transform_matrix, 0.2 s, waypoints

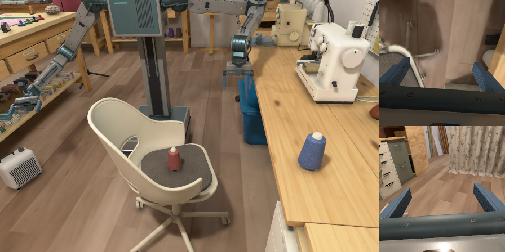R 574 -512 671, 91 41 -7, 41 -91 2, 110. L 412 557 752, 0 0 -100, 0 100 0, 110. Camera 1533 484 1275, -82 -13 -56, -12 99 -4
right matrix: 0.056 0.408 0.911 0.574 0.050 -0.913 0.406 -0.512 0.997 0.022 -0.071 0.671; gripper: 0.110
left matrix: -1.000 0.000 -0.004 0.412 0.000 1.000 0.000 0.557 0.004 0.000 -1.000 0.752; gripper: 0.110

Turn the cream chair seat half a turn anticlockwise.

right matrix: 0.055 0.408 0.911 0.574 0.049 -0.913 0.406 -0.512 0.997 0.022 -0.070 0.624
left matrix: -1.000 0.000 -0.003 0.413 0.000 1.000 0.000 0.557 0.003 0.000 -1.000 0.705
